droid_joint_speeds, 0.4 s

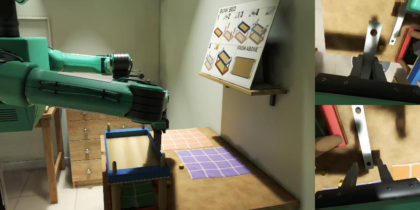R joints 81 15 -98 88 -97 79 -104, 573 8 61, -2 0 -100, 4 100 0, 44. L joints 79 39 -78 126 86 -100 85, 438 124 198, 0 1 -100, -1 -100 -1, 23. Torso joints 626. Base. Camera 346 -995 518, 21 94 -26, 98 -22 0

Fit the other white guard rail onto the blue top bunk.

[-0.10, -0.05, -0.01, -0.19, 0.11, 0.01, -0.15, 0.60, 0.00, 0.00, 0.00, 0.00, 0.00, 0.00, 0.00, 0.88, 0.000, 0.000, 0.000, 0.000]
